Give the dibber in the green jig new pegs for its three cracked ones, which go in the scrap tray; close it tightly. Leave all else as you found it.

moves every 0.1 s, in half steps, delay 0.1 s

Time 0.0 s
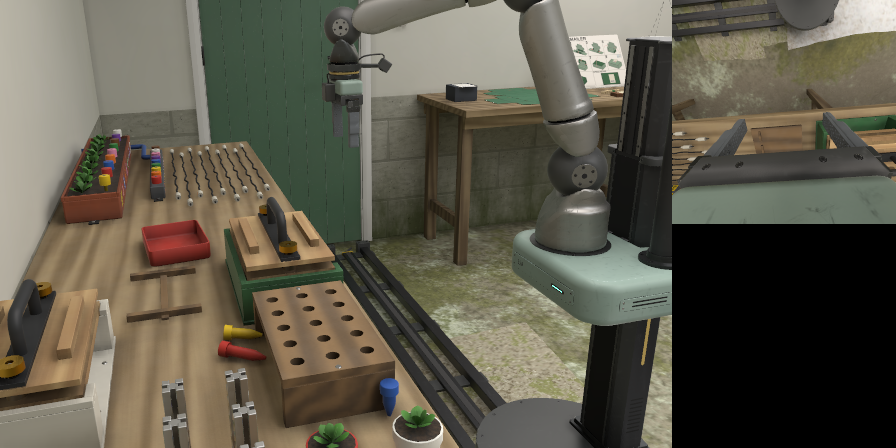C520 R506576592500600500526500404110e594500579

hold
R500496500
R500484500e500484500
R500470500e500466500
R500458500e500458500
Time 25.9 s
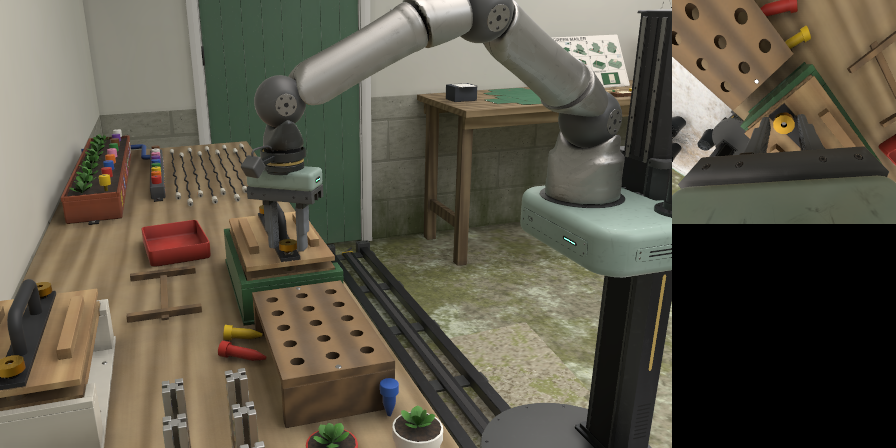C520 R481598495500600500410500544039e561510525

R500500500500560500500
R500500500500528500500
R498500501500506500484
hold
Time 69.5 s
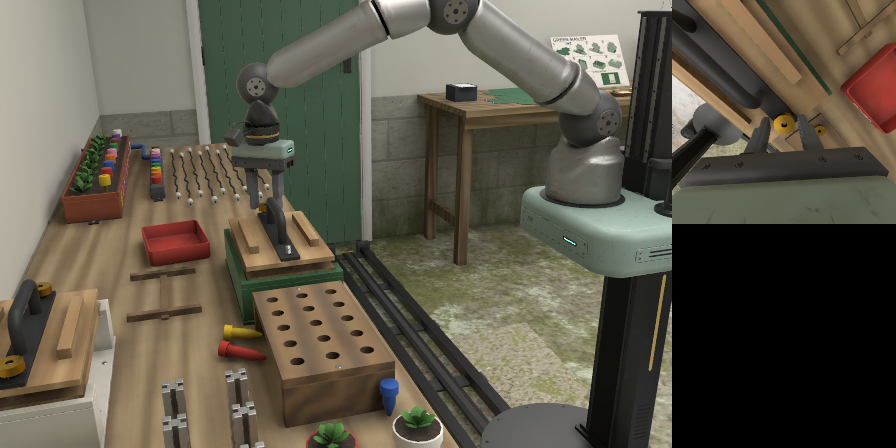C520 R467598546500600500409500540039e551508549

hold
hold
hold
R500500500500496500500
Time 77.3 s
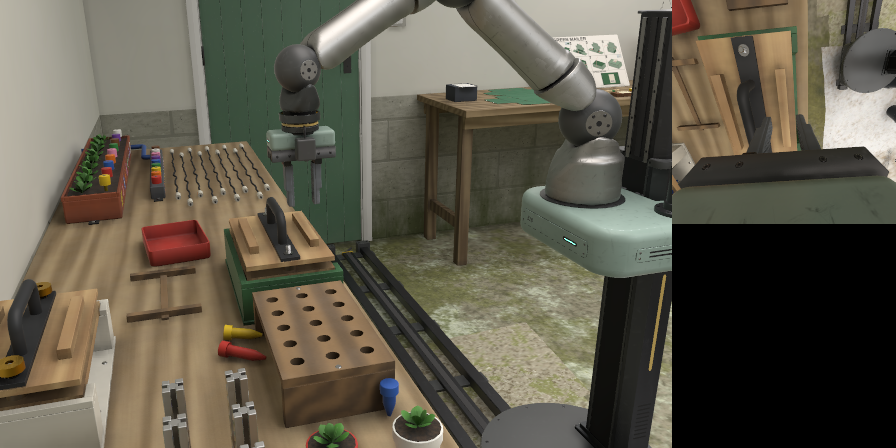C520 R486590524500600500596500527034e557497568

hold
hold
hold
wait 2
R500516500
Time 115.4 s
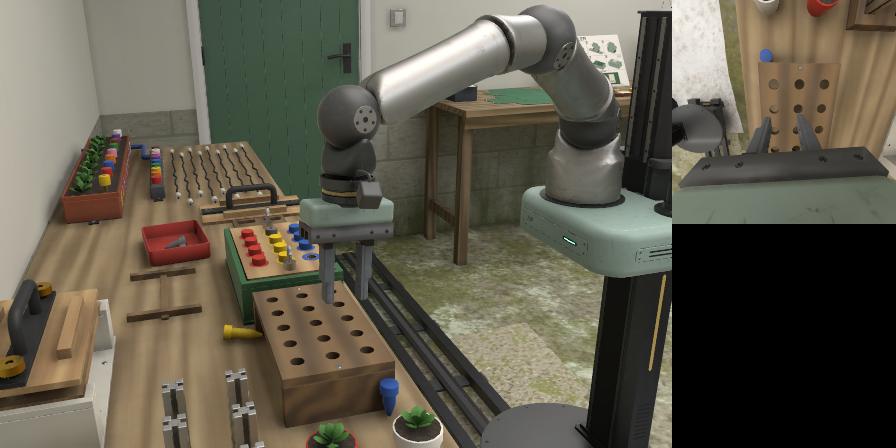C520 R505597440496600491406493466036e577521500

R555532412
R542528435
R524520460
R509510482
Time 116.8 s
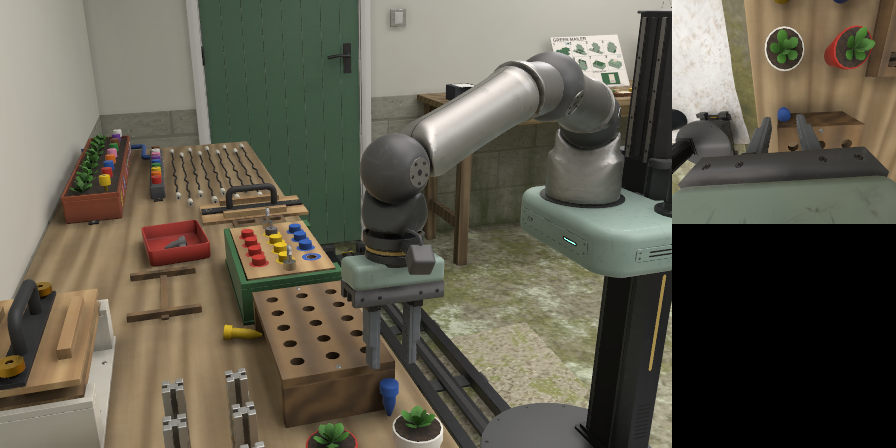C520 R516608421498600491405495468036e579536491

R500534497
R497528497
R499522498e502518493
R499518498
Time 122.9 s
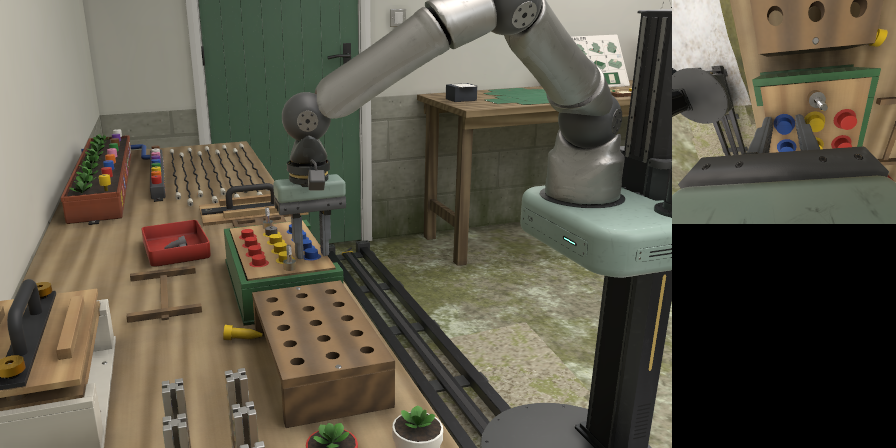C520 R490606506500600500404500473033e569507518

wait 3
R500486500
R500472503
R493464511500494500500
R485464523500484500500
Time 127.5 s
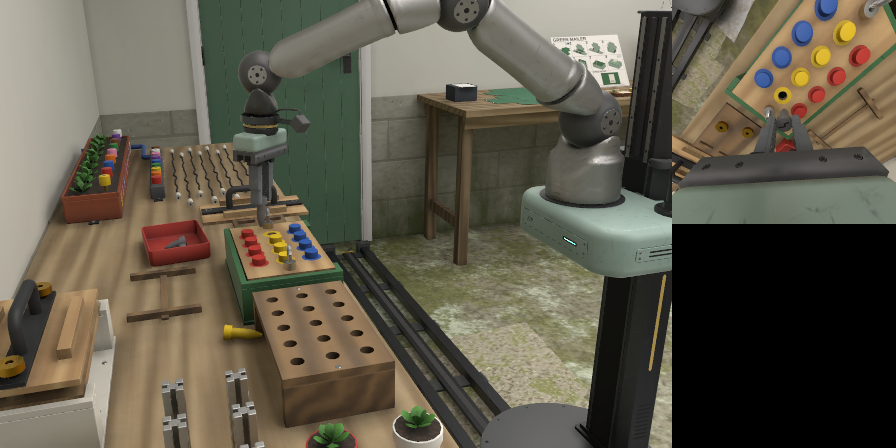C520 R463592541491600496460493408022e554506544

R397510570494448553500
R393520574499448555500
R396530575503452557500
R399538572507454559500
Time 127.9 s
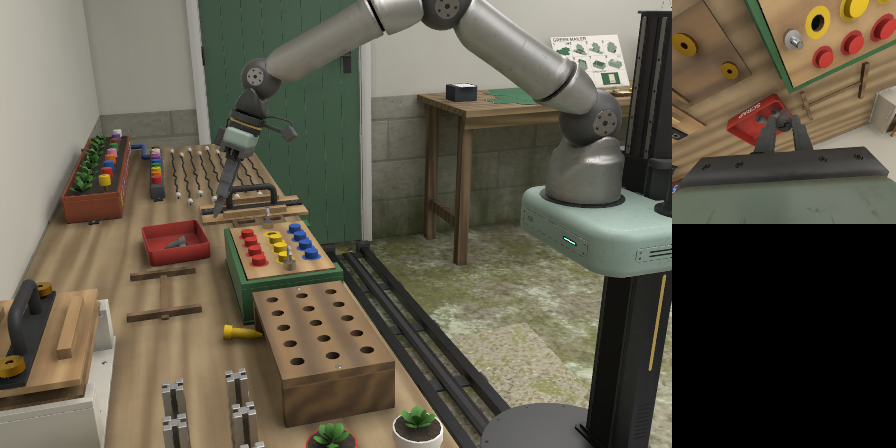C520 R442593556460590483503482402022e549507562

R405544570508460558500
R414550565508472545500
R427554559507484531500
R452554539503492516500
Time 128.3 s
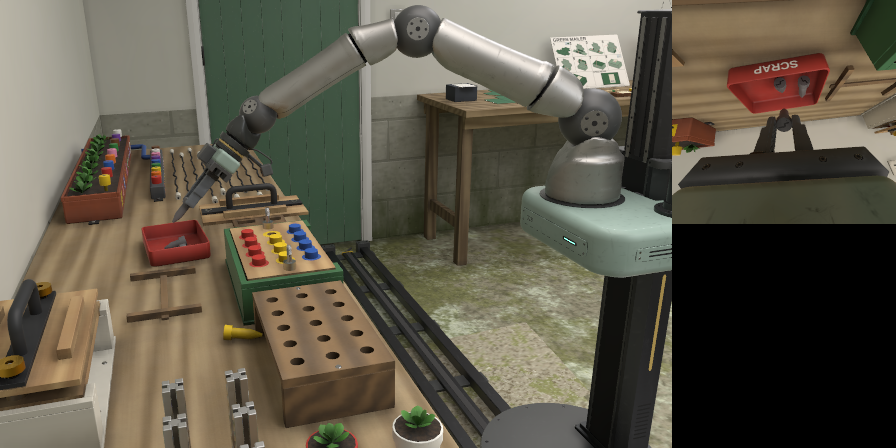C520 R419604573433569471537497407022e539529590

R475550520
R491540505
R497532500
R500516500
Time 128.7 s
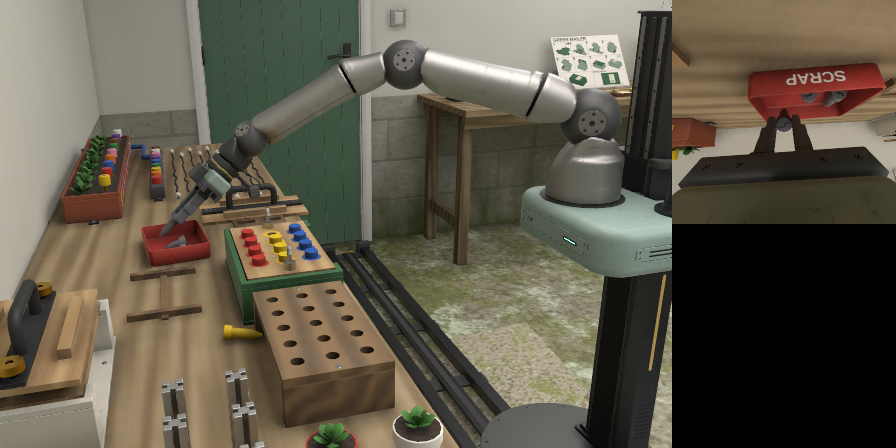C520 R414614577431566470539500408022e537539593

hold
hold
R500500500
R500502500500500500514
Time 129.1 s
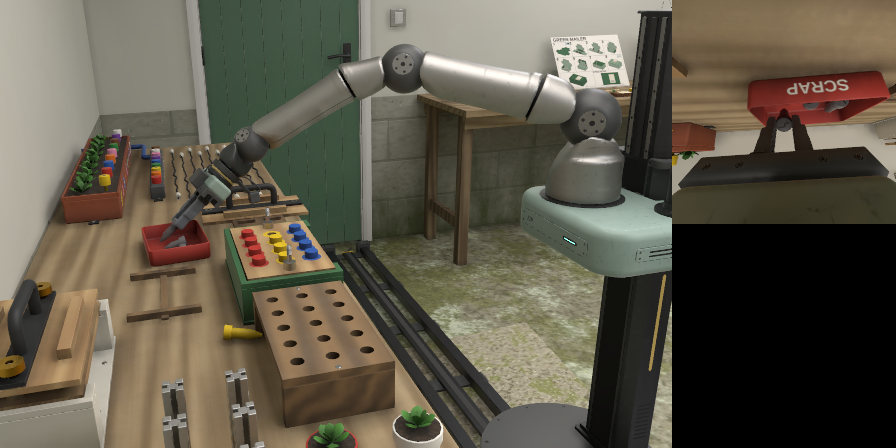C520 R414615577431566470539500408022e537539593

hold
R500500500
hold
hold
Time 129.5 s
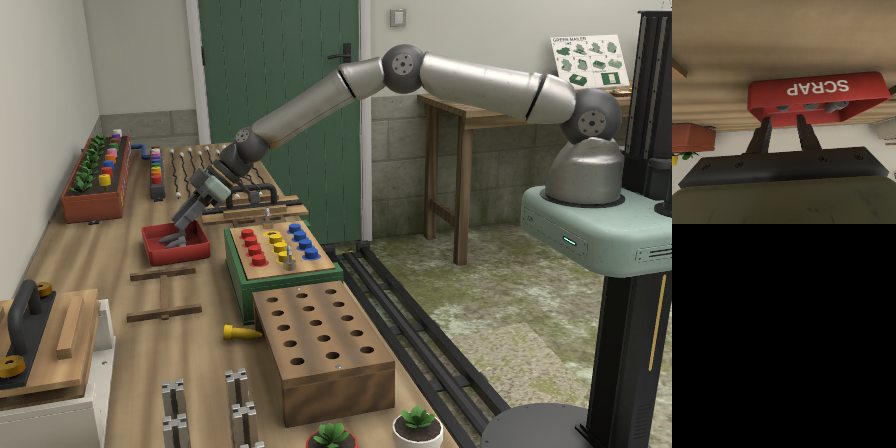C520 R414615577431566470539500408036e537539593

hold
R507486502
R513472500
R518466478
R522468448
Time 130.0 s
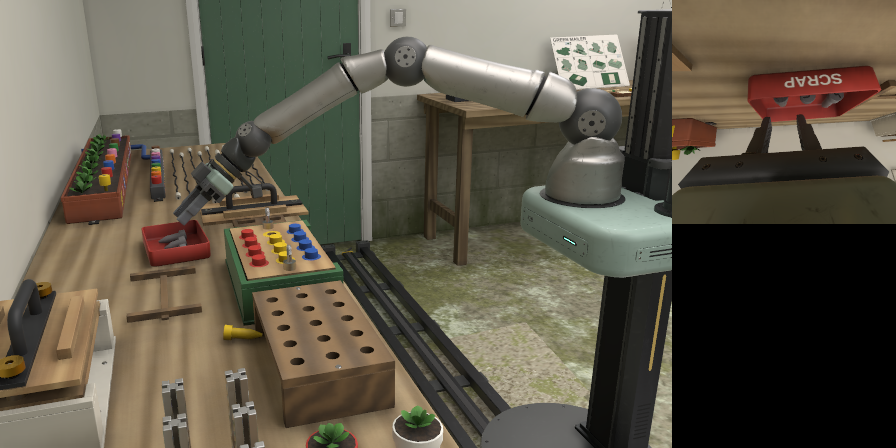C520 R416611575431566470539500408036e539533593

R533468414502500499500
R541468389501502494500e516430428
R546476375501506486500e516434384
R548482376504512479500
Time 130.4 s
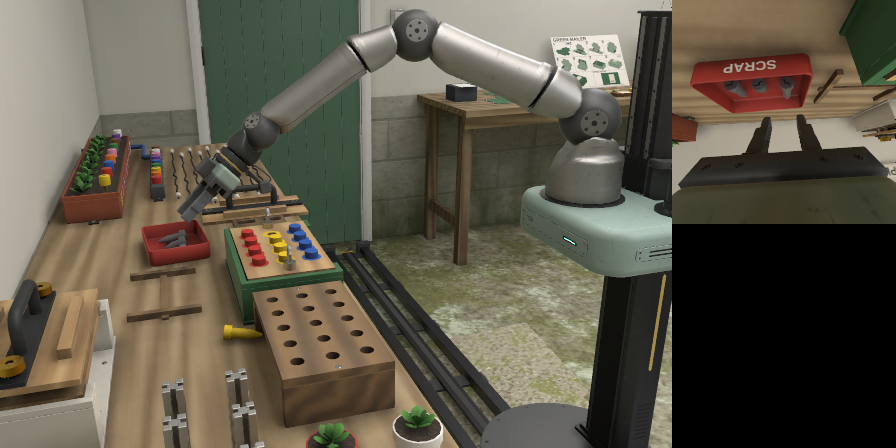C520 R425604552434569472537498407036e542519577

R550486377504516473500
R550486377504518471500
R548488376506518472500
R548492376507518474500
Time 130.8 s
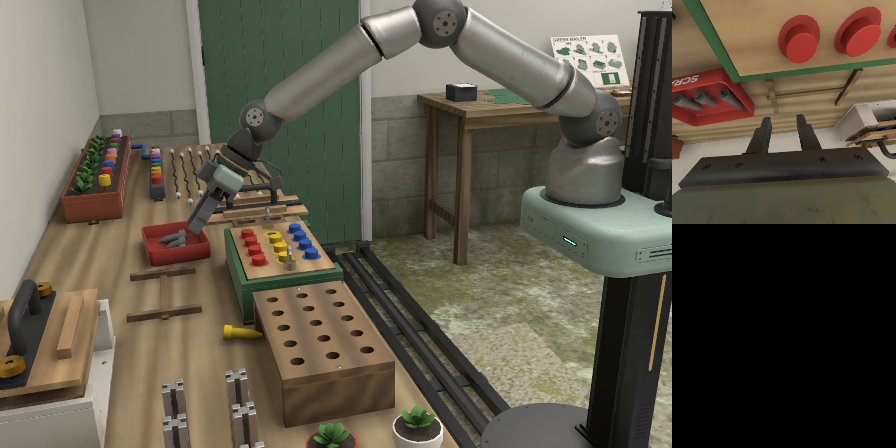C520 R436601525446582482524495403036e549514543

R550494377509518472500
R551496376509520472500
R551498376508520475500
R550498377508518478500
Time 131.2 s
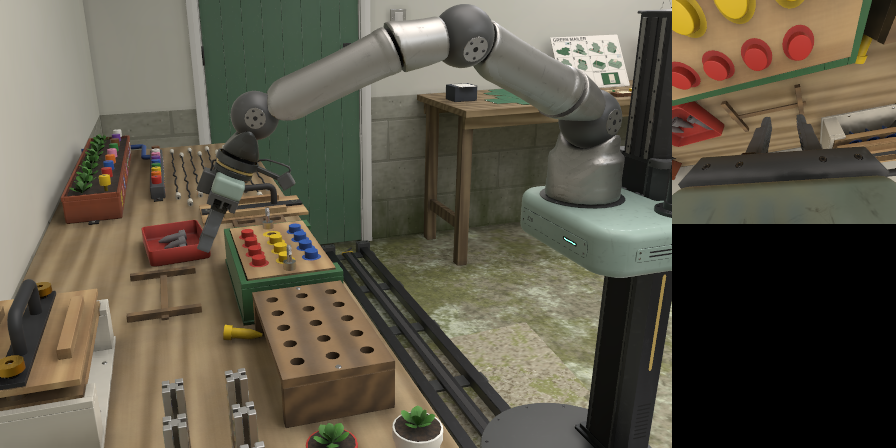C520 R447600497462592494509497400036e555523522

R547496380506512485500
R542496386504506492500
R530496416
R518498449
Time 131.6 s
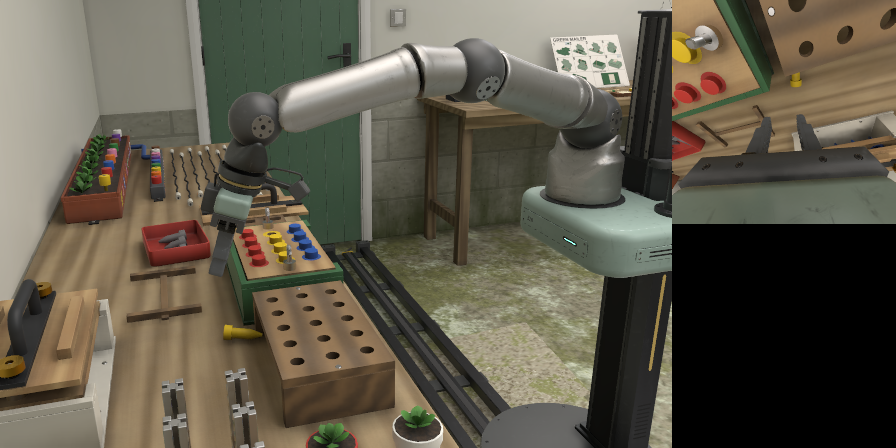C520 R456599475469595500503501400036e556532514

R508498475
hold
hold
hold
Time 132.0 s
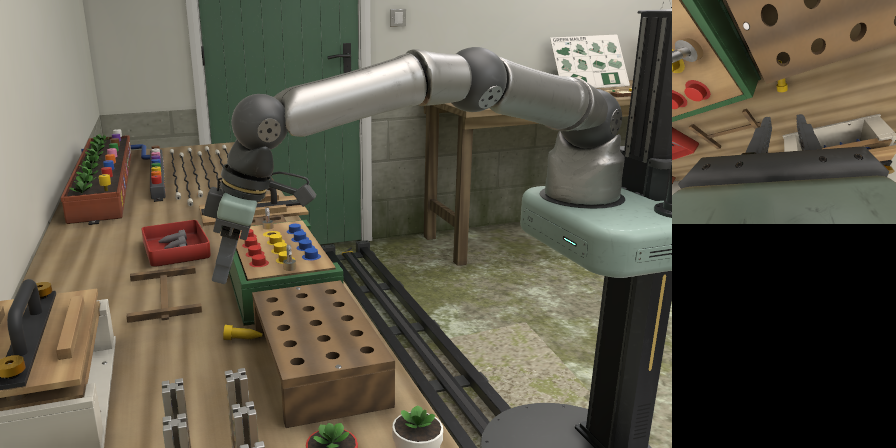C520 R458599470469595499503500400036e556536512

hold
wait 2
R500518500
R500540500
R500558500
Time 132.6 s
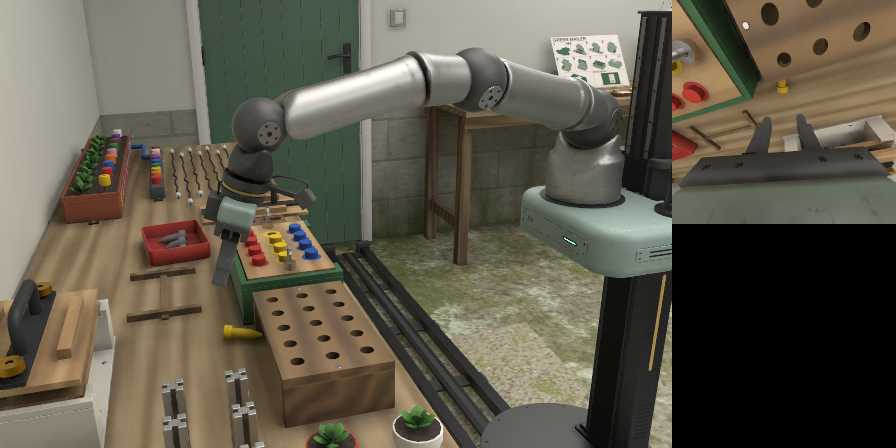C520 R457601471469595499503500400036e556536512

R500564500
R501564502
R500556500
R500546500
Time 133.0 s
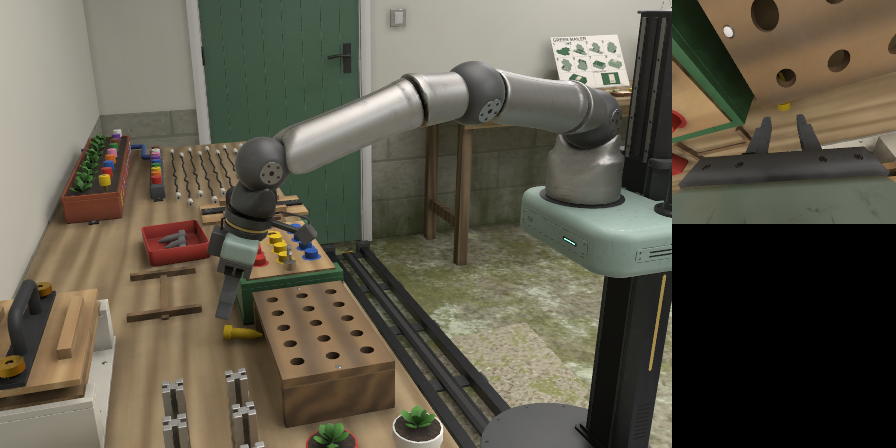C520 R457615471469595499503500400036e555541510

R500538500
R501530502e502516493
R500522500
hold
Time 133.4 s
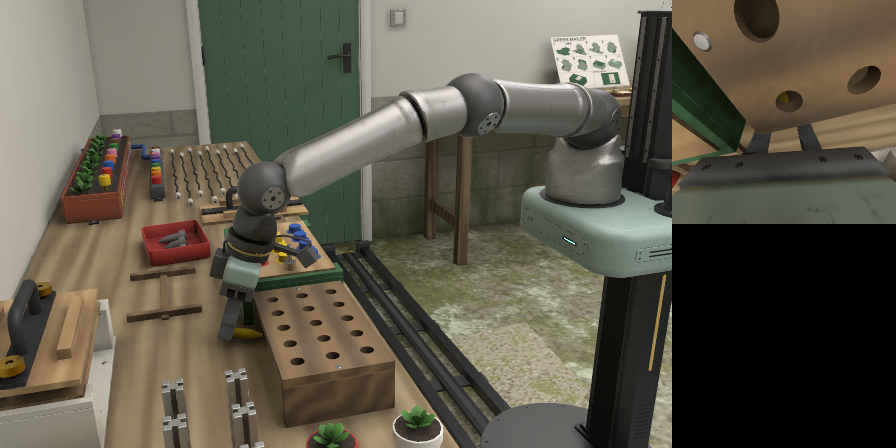C520 R457623471469595499503500400036e555546509

R500502500500500500483
hold
R500500500
hold
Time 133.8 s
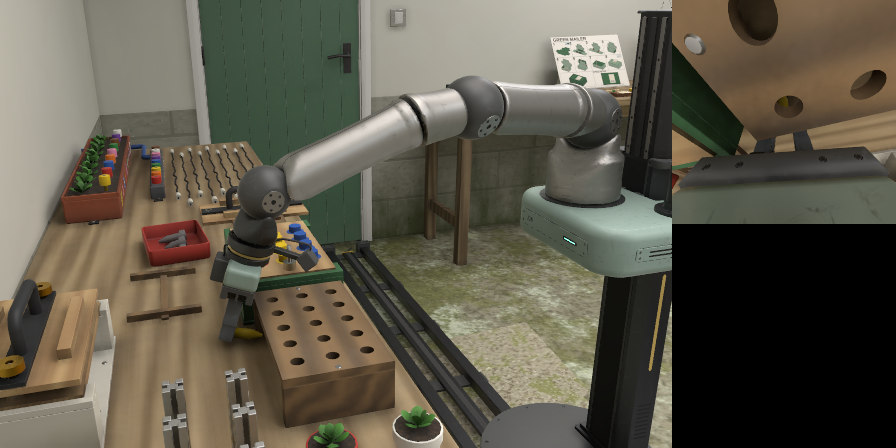C520 R457624471469595499503500400022e555546509

hold
R500500500500500500496
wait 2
R494490499
R489480499500500503500
R484472500499502506500
R482464500498502507500
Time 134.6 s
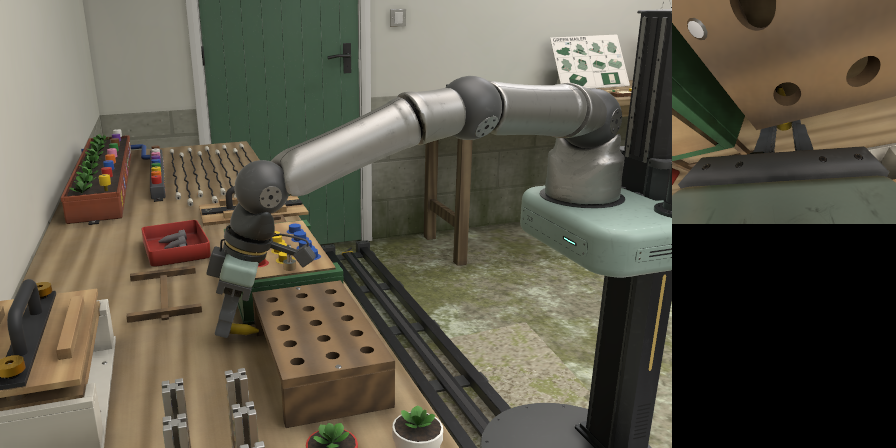C520 R456621470468595499503500400022e554546510

R482458500499506508500
R486452499499510511500
R499446493497520513500
R512442490494530512500
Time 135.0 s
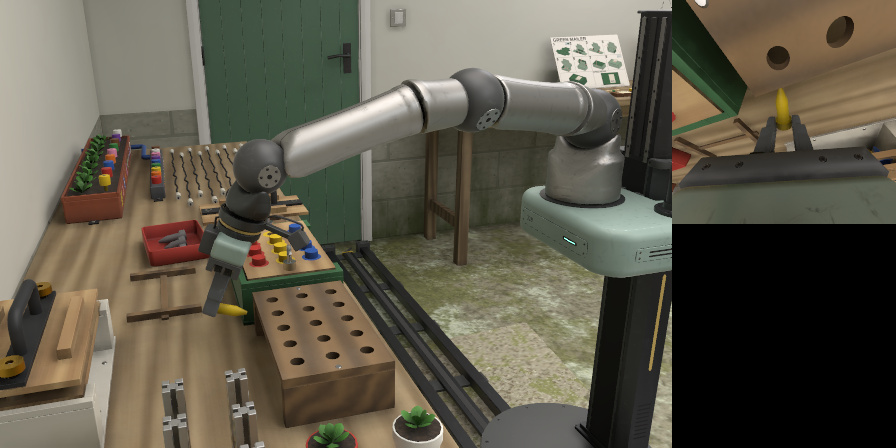C520 R453609470460592501494498400022e557541508

R534448488494540508500
R554456487493548501500
R573466482492556494500
R585478477492560491500
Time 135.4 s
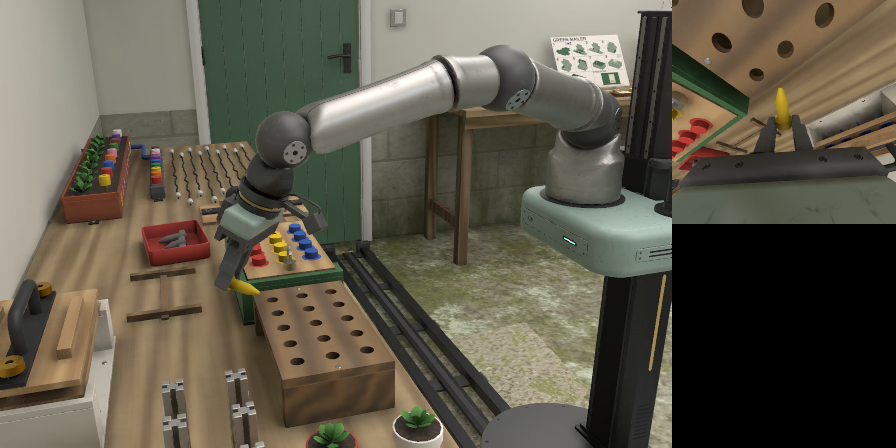C520 R464599467460591510459492409022e567533501

R590490478494560489500
R592498477496558488500
R586508479498554488500
R579516480501548489500
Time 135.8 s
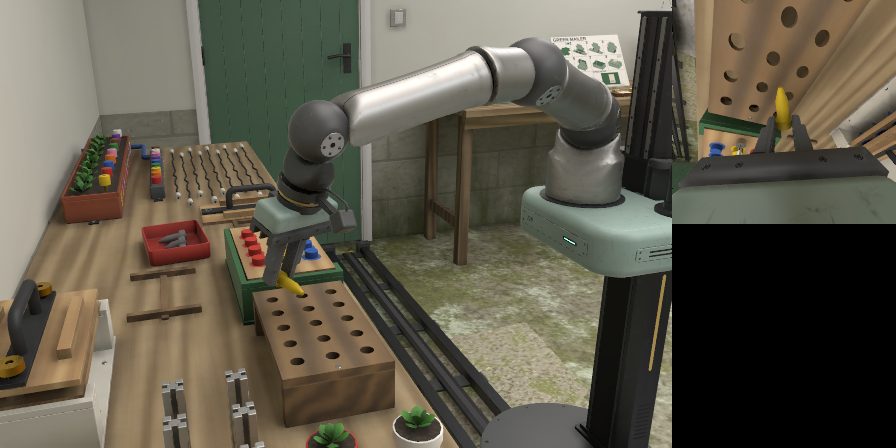C520 R484598462475594521424494436022e576532495

R563522482502538490500e515526480
R548524486502528493500
R532524489502518496500
R519524495500512497500
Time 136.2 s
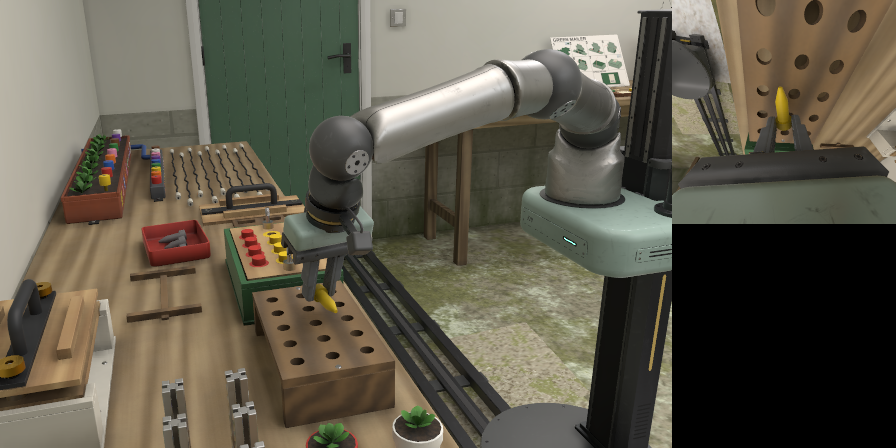C520 R494603459485595527411499454022e578536492

R509522498
R504518499
R502510499500500500500
hold
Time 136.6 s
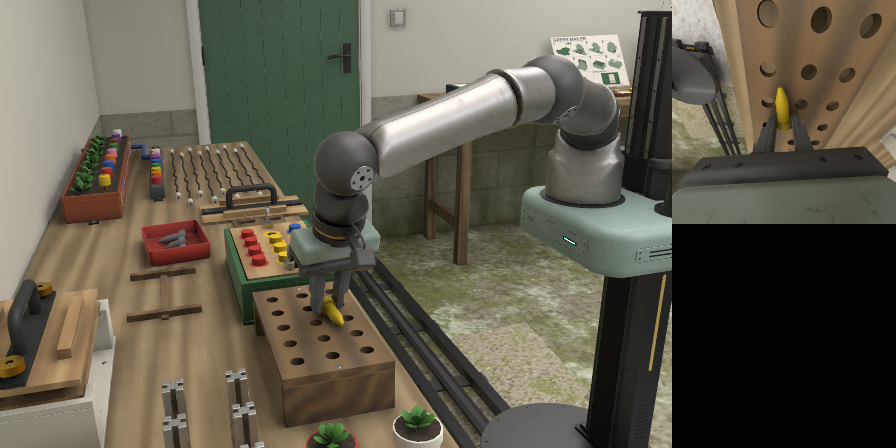C520 R496607458486595528410500457022e579538491

hold
R500500500
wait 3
R500500500500500500518
hold
hold
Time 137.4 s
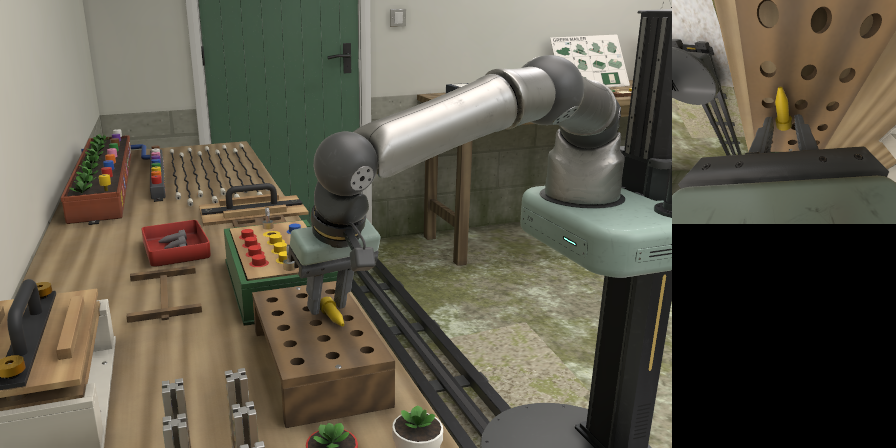C520 R496607458487595528410500457040e579538491

hold
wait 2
R500494497491500495500
R502486496478500489500
R500486500461500483500
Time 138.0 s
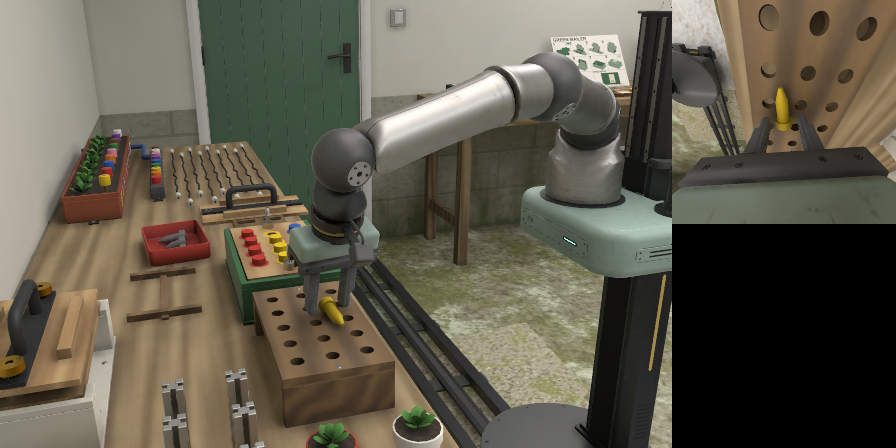C520 R497605458490597520410500457040e578534493

R500492500446500475500
R498496501440500471500
R498498501438502471500
R501500502438502471500
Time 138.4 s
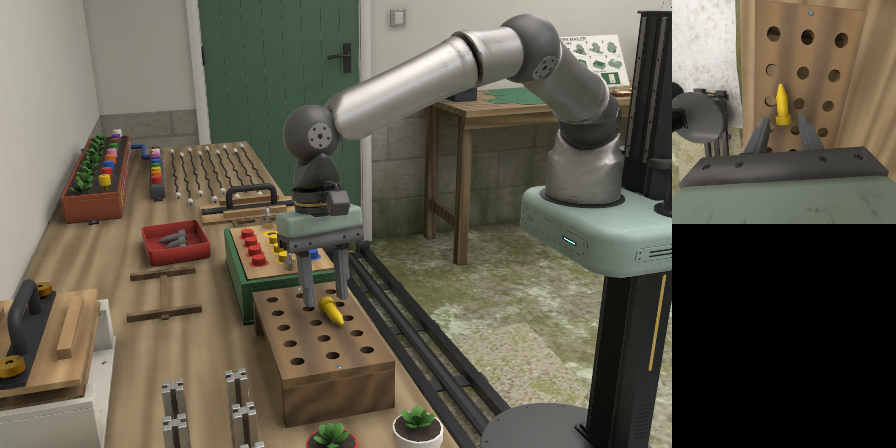C520 R497604458510597477409500458040e570521506

R498500504438500471500e441490566
R498500504438500471500
R500500503440500471500
R497500503451500478500
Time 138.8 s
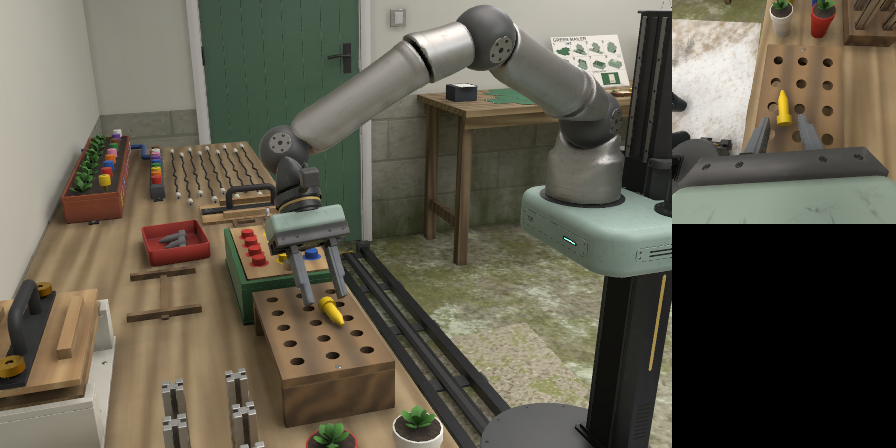C520 R496604458529572437409500458040e556522520

R498500501466500484500
R501498502482500491500
hold
hold
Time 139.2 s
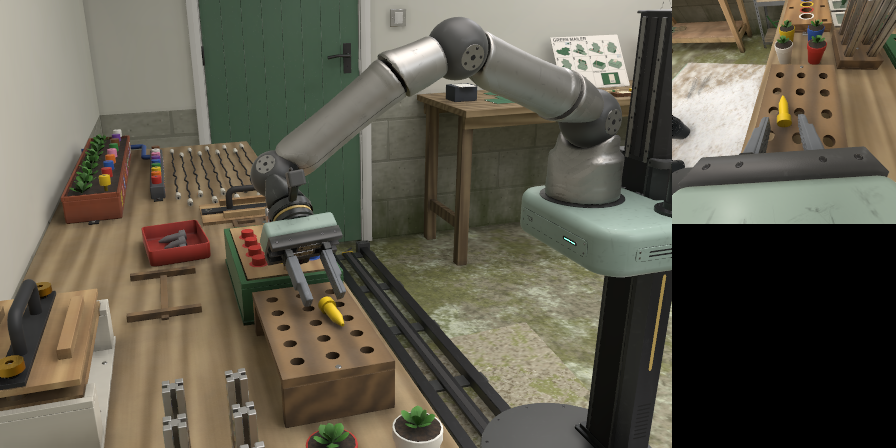C520 R496604459534559427409500458040e551525525

R500502500
hold
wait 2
R501504494
R502508490
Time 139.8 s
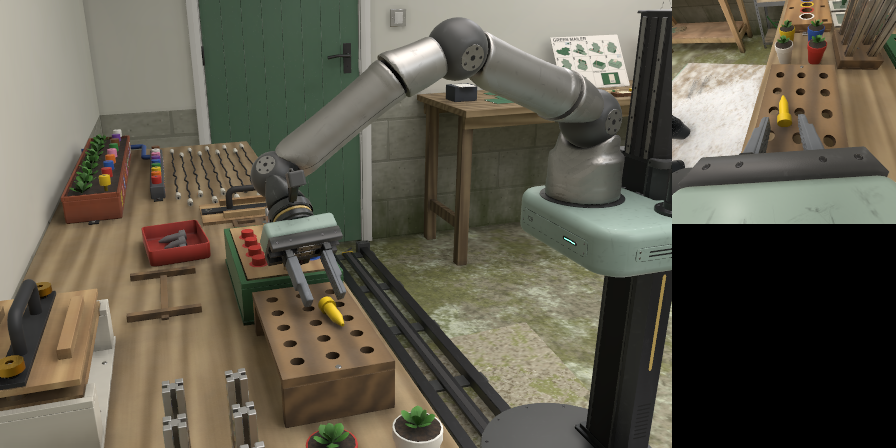C520 R496604459534559427409500458040e551525525

R504508489
R504506492
hold
R502502499500500500479
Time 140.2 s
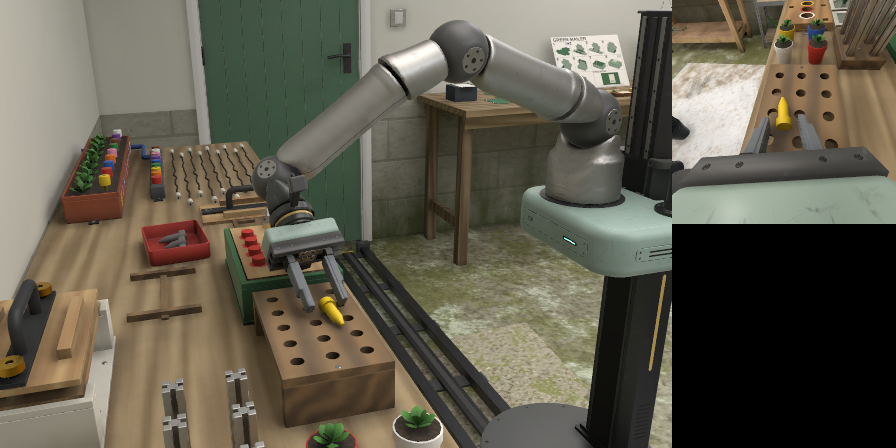C520 R497606457534559427409500458040e551526524

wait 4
R500500500500500500496
hold
hold
R500484500
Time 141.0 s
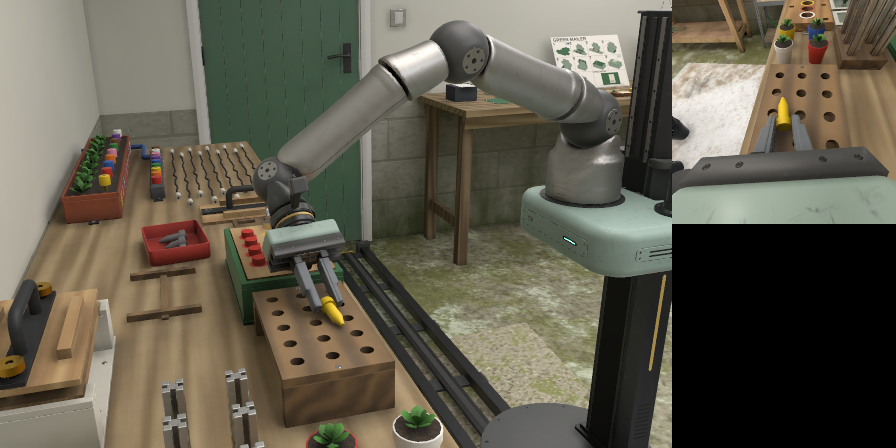C520 R497606457534559427409500458022e551526524

R498466501
R494454515507500502500
R488450533515500506500
R481446559532502510500
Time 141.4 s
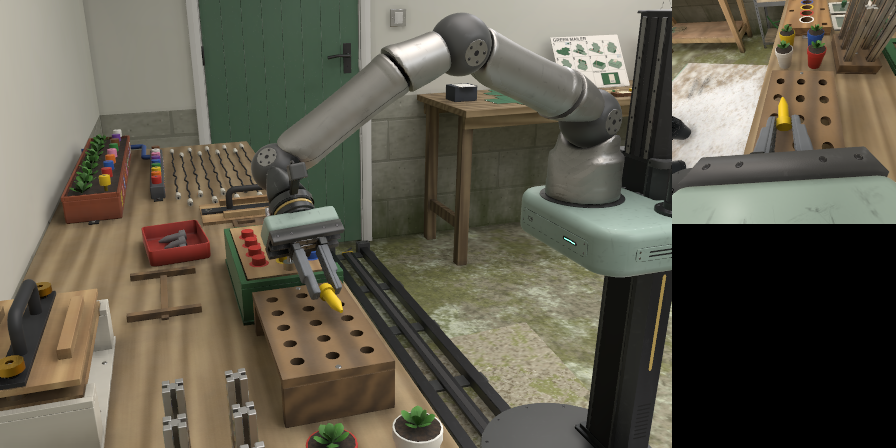C520 R496598459533562429409500458022e554520525

R471448588550504514500
R463450607559504519500e537462485
R458456617563504521500
R458464622563504521500
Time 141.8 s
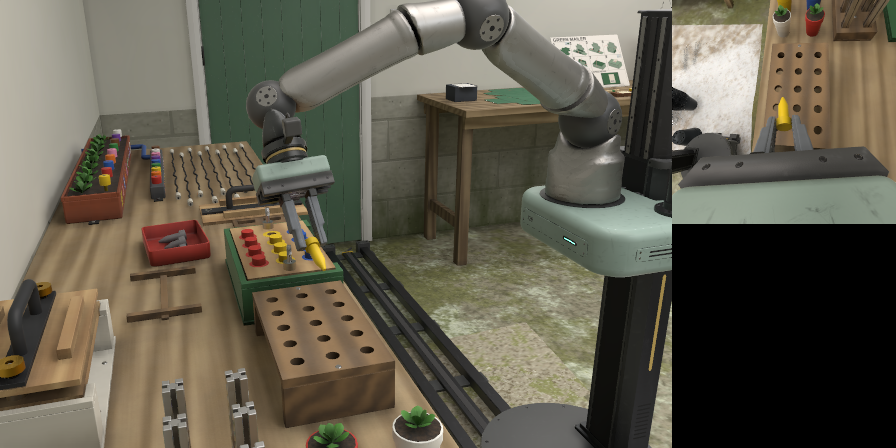C520 R489587479522587456408504462022e562511523

R455470629562504522500
R455480632563504524500
R454488633564506525500
R454502633565506527500e514524457
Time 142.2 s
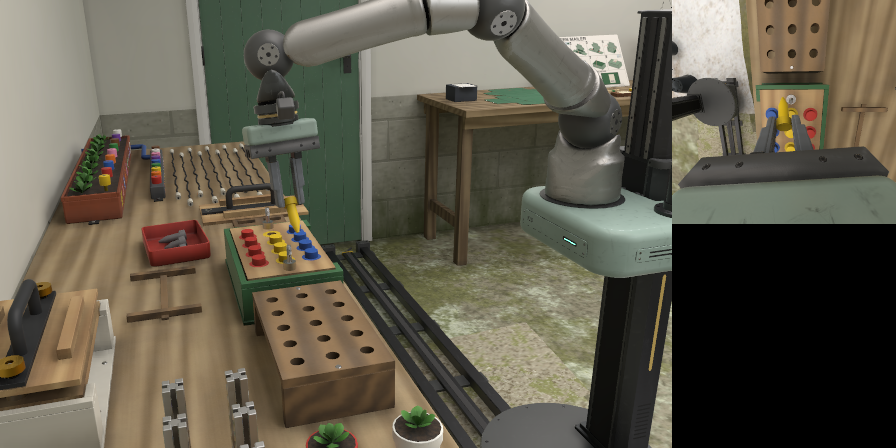C520 R480581507505600500406505468022e565510520

R456514626564506525500
R464526601553504521500
R472534580538502515500
R484534547520500509500
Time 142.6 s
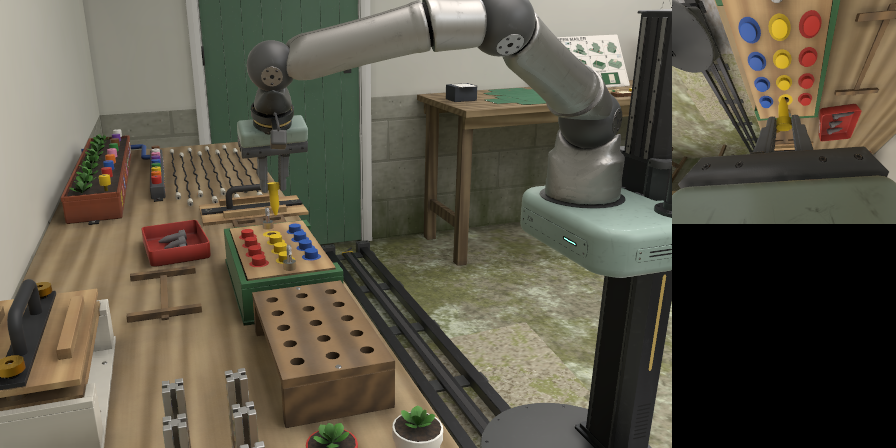C520 R472584530491592538404501473022e566516513

R494532518508500504500
R499518506
hold
hold
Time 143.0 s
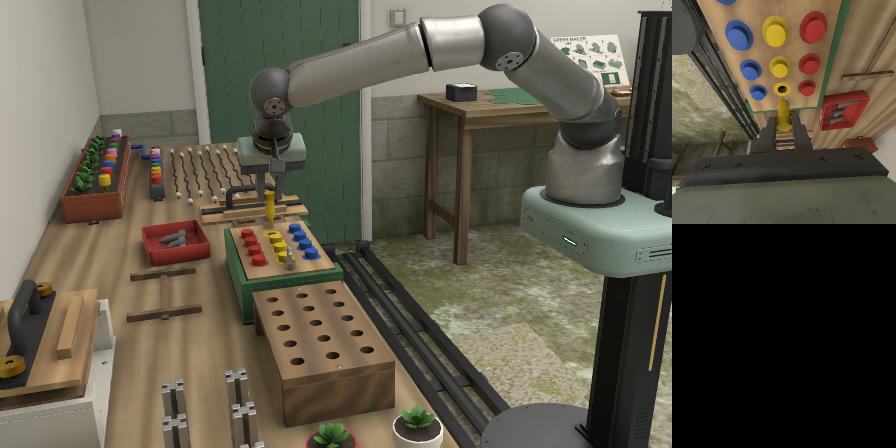C520 R469590537487587547404500473022e566520510

hold
R500502500
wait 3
R500508497
R500516497
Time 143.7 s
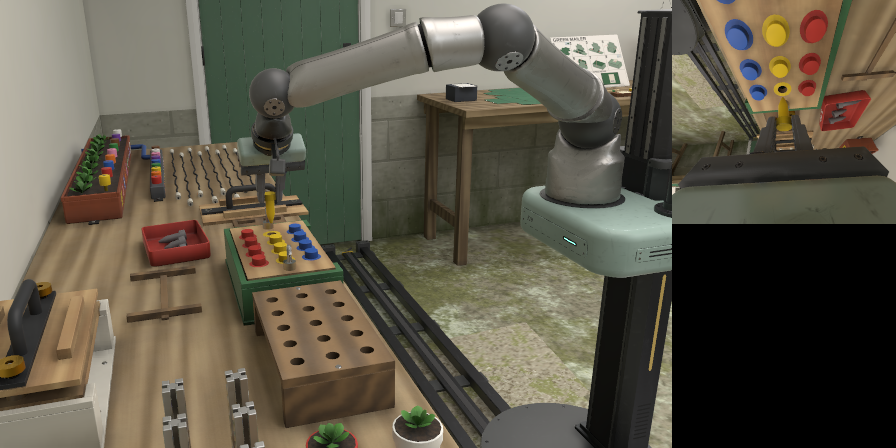C520 R469590537487588547404500473022e565520510

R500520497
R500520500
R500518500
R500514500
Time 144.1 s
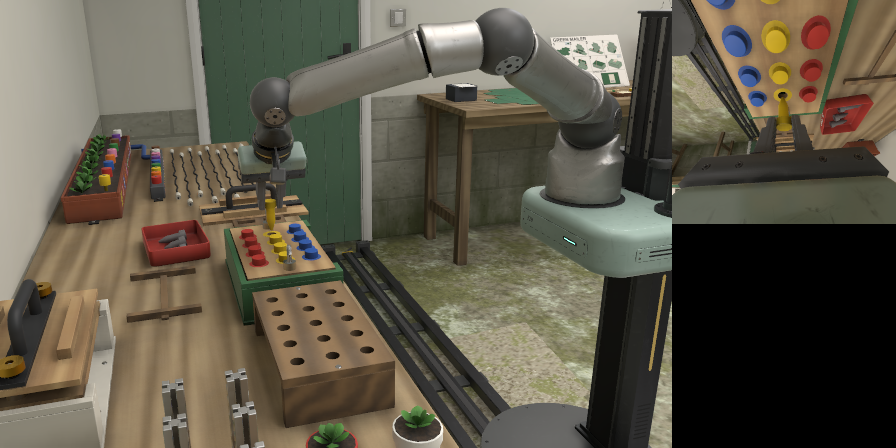C520 R470594536487588547404500473022e565522510

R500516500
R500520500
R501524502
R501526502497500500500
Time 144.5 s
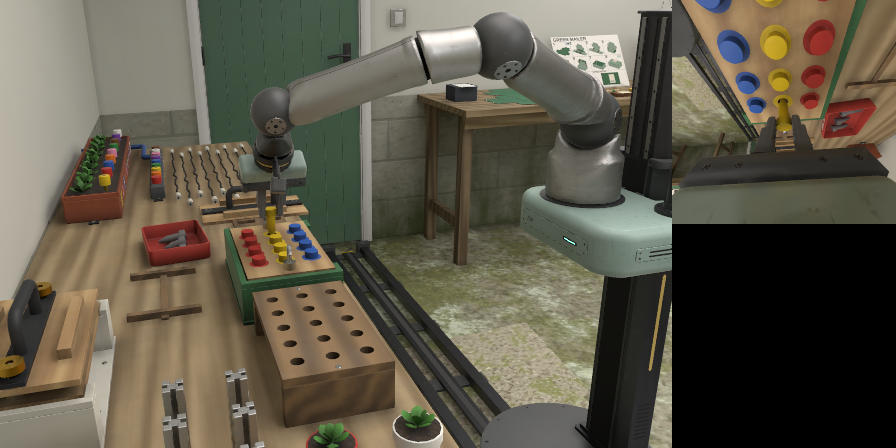C520 R469598536487588547404500473022e564524509

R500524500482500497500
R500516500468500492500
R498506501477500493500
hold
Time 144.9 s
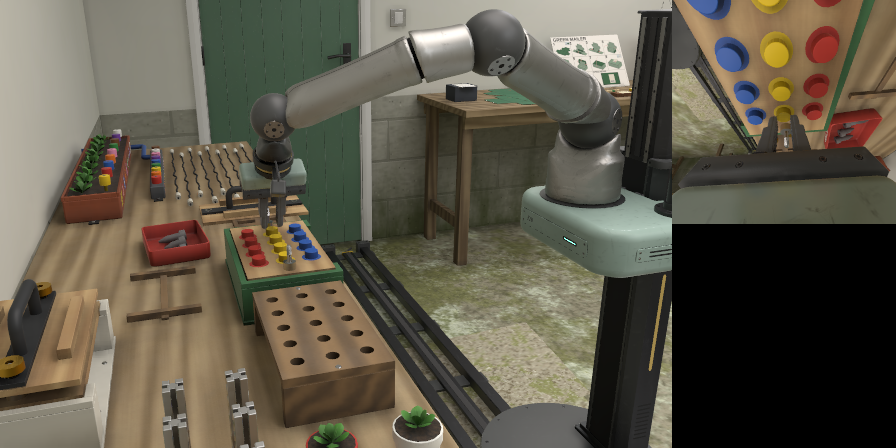C520 R470603537490593535404500473018e562521514

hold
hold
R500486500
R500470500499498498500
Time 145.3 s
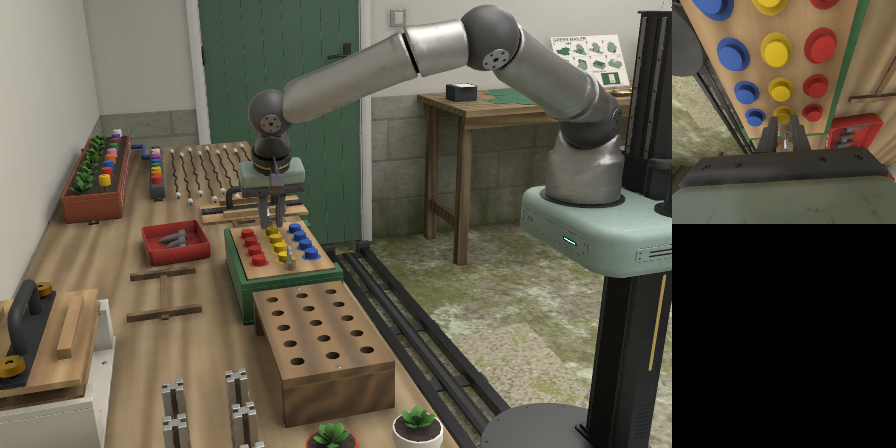C520 R469603536491594532404500473018e561520515

R500460497496488495500
R499460496491474489516
R498460488482454481500
R496464480475436476500
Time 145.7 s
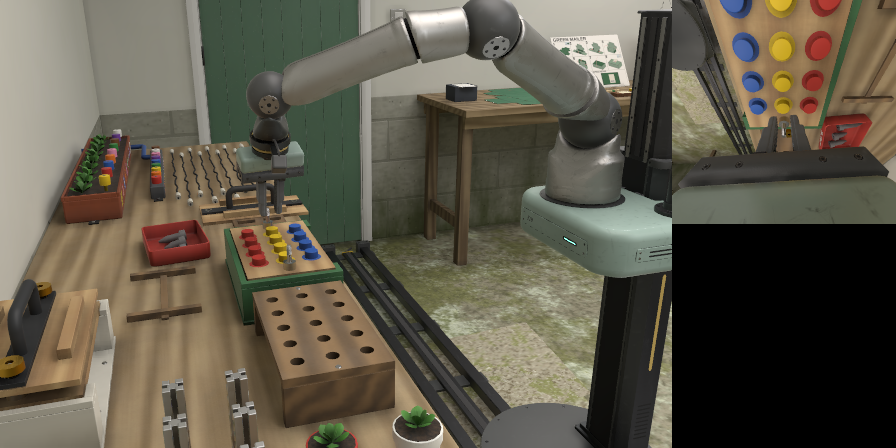C520 R469594535493596526409504459034e561513522

R493470475474428480500
R493476475472432484500
R495484481478450489500
R497492487488470494500
